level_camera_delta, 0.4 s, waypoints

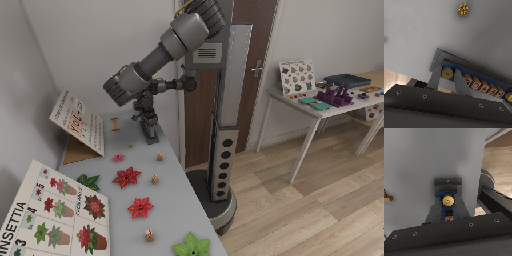R -307 593 1050, 0 100 0, 84 0 55, 31. L -232 594 873, 0 100 0, -55 0 83, 31. Base. Camera 1441, 1 54 84, 100 -1 0

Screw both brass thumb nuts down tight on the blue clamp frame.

R500501500500383500500 L502500500500383500500 B500500500
